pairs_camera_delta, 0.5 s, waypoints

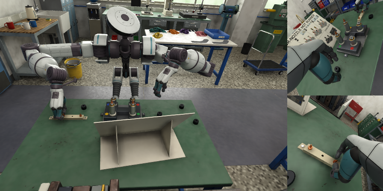R -487 124 968, -6 81 58, 7 58 -81, 7, tips 24 38 133, 26 78 136, 9 54 93. L 110 -24 1025, -6 81 58, 58 -44 68, 44, tips 21 -25 153, 34 -90 155, 9 -90 154. Base. Camera 717, 6 -81 -58

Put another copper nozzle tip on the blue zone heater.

R: position x=+0 y=+0 z=+0 grip=-7 thumb thumb_x=+0 thumb_y=+6 thumb_z=+0 index index_x=+1 index_y=-9 index_z=+0 middle middle_x=+0 middle_y=+0 middle_z=+0 | L: position x=+0 y=+0 z=+0 grip=+1 thumb thumb_x=+0 thumb_y=+0 thumb_z=+0 index index_x=+0 index_y=+0 index_z=+0 middle middle_x=+0 middle_y=+0 middle_z=+0 | base forward=+0 left=+0 turn_left=+0.0
